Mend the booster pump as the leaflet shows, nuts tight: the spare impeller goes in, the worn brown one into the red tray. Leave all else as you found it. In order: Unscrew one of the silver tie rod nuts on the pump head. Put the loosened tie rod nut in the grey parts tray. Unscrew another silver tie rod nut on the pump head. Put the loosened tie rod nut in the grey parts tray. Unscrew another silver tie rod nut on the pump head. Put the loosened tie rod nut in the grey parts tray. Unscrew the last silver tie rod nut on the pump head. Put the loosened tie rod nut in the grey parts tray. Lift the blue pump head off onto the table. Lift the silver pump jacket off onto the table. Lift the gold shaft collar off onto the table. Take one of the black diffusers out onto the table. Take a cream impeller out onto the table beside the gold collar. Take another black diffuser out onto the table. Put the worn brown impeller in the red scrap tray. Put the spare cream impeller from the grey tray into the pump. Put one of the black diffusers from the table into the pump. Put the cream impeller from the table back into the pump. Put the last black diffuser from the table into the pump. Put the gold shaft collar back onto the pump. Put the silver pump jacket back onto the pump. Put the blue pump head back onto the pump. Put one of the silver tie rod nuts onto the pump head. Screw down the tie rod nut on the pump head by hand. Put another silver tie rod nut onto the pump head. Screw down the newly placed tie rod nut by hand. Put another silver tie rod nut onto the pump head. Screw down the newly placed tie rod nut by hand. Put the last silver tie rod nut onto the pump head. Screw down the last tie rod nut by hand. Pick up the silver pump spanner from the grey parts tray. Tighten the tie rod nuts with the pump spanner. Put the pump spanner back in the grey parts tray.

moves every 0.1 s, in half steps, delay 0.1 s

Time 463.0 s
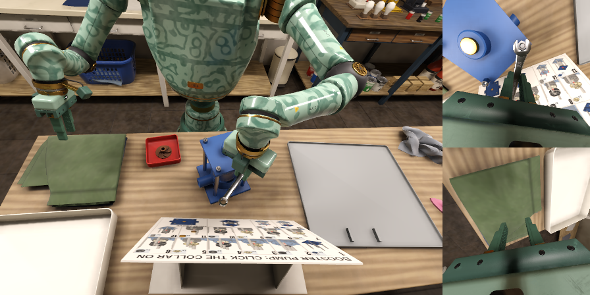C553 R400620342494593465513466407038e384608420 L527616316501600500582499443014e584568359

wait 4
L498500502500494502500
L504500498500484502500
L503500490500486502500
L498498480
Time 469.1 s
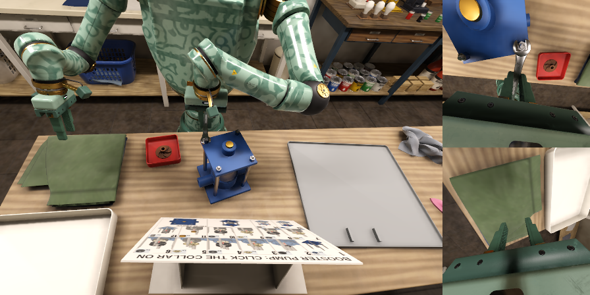C553 R399620343494593465513466407038e384608420 L501616358499600500400499505014e571582359

L513500494500518498500
hold
hold
L507500493498506498500
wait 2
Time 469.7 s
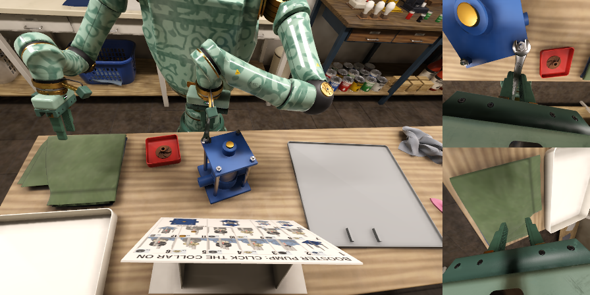C553 R399620343494593465513466407038e383609420 L502616358500600501401500510014e572582359

hold
L500500496498492498500
L494500501498480498500
L491498509498484498500
L490498519
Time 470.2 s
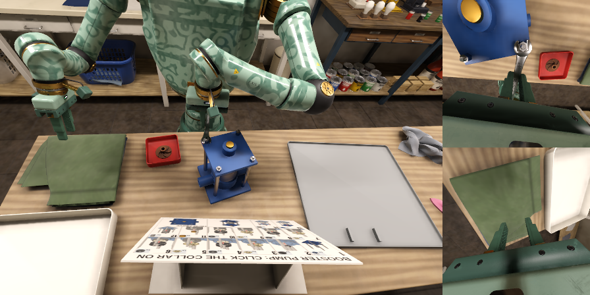C553 R400620342494593465513466407038e383609420 L501616358501600500400501501014e571580358

L493498527
L495494527500502502500
L508474515500508502500
L525454505500520500500
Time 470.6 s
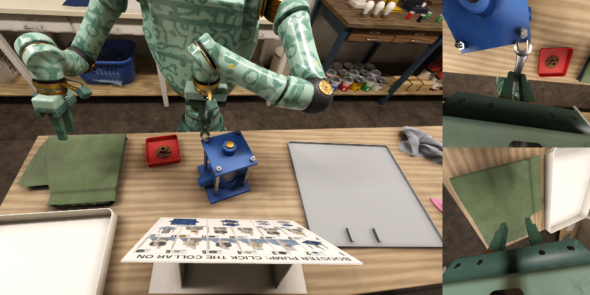C553 R399620342494593465513466407038e383609420 L500614363500600499400500503014e570578356

L556462500502542500500
L586484499502564500500
L603498501502576500500
L605500501500578500500e601500559
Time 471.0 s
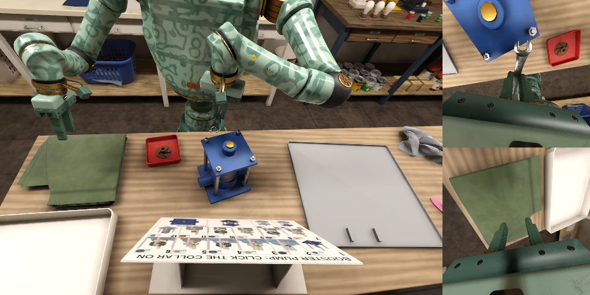C553 R400620342494593465513466407038e383609420 L516609363499600500410499543014e585576362

L602500499500578498500e598496566
L602500499500578498500e593494574
L599506499500574500500e586496583
L590514498500566500500e569502583
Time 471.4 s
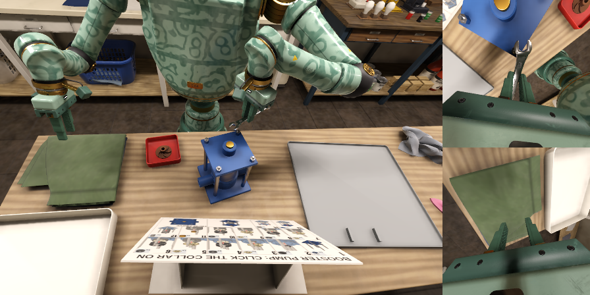C553 R399620342494593465513466407038e384608420 L537609362499600500446500584014e605576378

L558528500500542498500
L524538501500518498500
L502528500
L500510500
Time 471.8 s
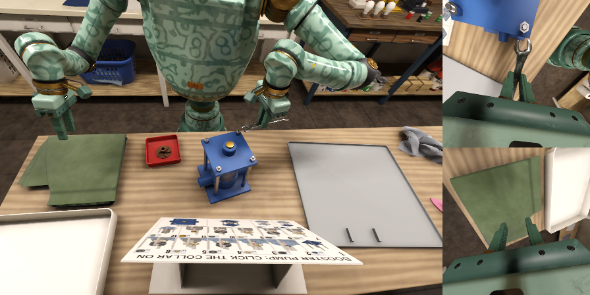C553 R399620342494593465513466407038e384608420 L545616362500600500463500593014e610579387

hold
hold
hold
L498500500
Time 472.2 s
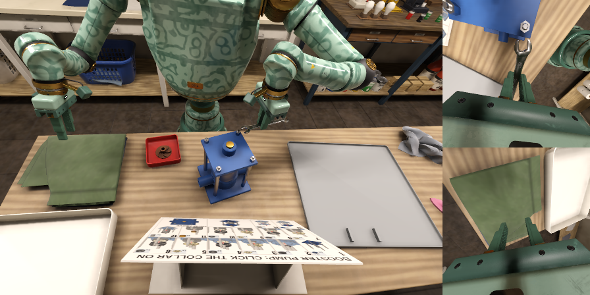C553 R400620342494593465513466407038e384608420 L545616362500600500463501593014e610579387

hold
hold
hold
L500498498500506500500
L497498494500510500500
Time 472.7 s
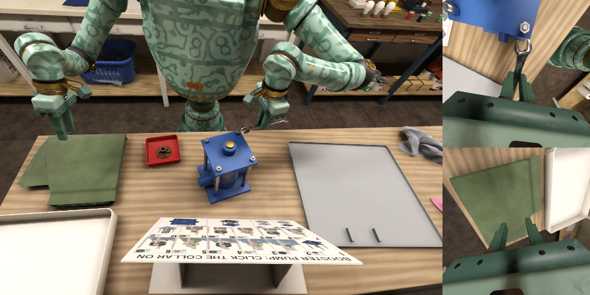C553 R400620342494593465513466407038e384608420 L545616362500600500464500593014e610580387

L497498492500512500500
L497500492500510500500
L493500493
L487500491
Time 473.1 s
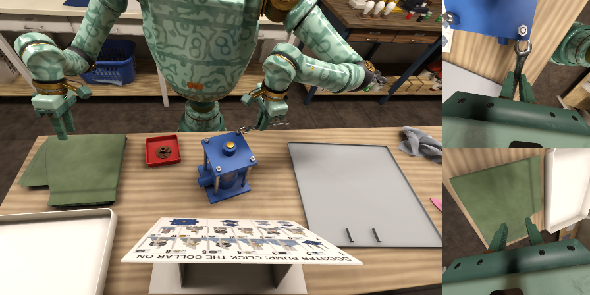C553 R400620342494593465513466407038e384608420 L544616360500600500471500596014e609581386

L483498490
L483498490
L487498493
hold
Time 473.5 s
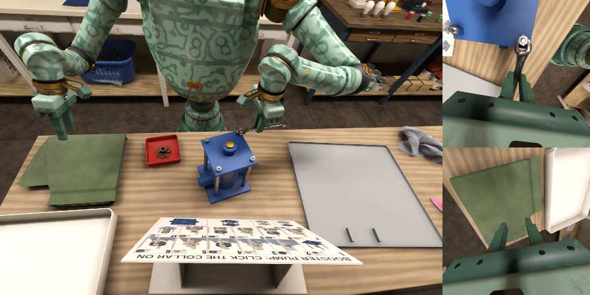C553 R399620342494593465513466407038e384608420 L541616358500600500471500596014e606581382

hold
hold
L494500499
L490500497
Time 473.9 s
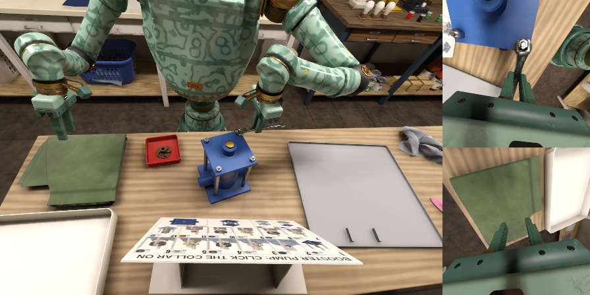C553 R400620342494593465513466407038e384608420 L540616358500600500470500596014e605581382

L493498493500508500500
L497498490500518502500
L498498486500528502500
L498498482500532502500
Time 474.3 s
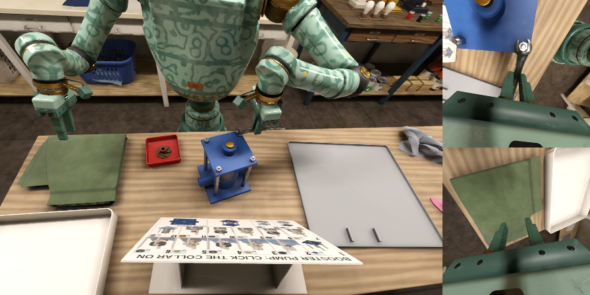C553 R400620342494593465513466407038e384608420 L540616356501600500484500599014e604582381

L498498480500536502500
L496500478498536502500
L496500478498538502500e484520498
L494500479498538502500e484522498
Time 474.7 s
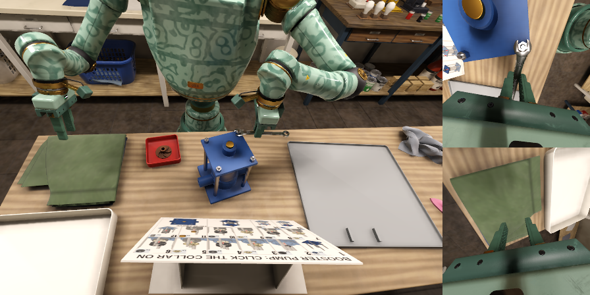C553 R400620343494593465513466407038e384608420 L541616353500600501505499600014e603584380

L492500479498538502500e483518496
L490500479498536502500e481516494
L490500479498538502500e481518494
L488500479498536502500e481518494
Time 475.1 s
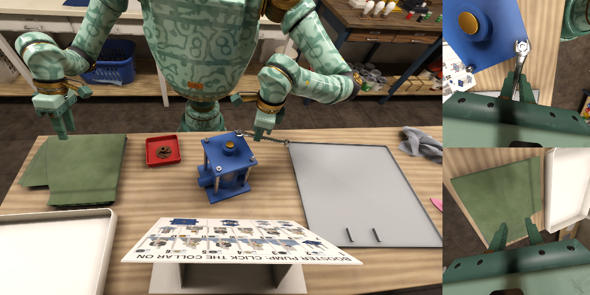C553 R400620343494593465513466407038e384608420 L540616349501600501529499596014e600586379

L486500481498532502500
L486500483498526502500
L489500489498518502500
hold
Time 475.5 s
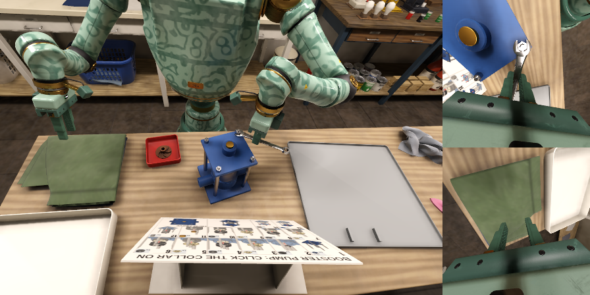C553 R400620343494593465513466407038e384608420 L540616346501600501544499590014e598588378

hold
hold
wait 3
L494500503498494502500
L501500506498484502500
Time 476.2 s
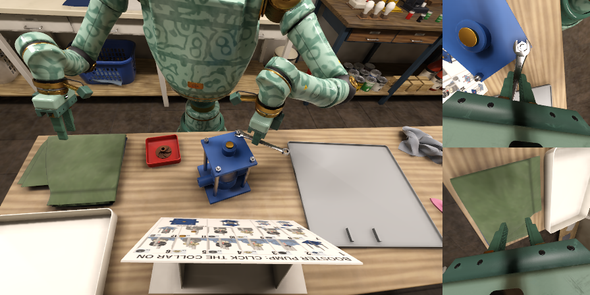C553 R400620343494593465513466407038e383609420 L540616346501600500542499591014e598588378

L511498507500486502500
L520498502
L526500499500498500500
L526496497500498500500
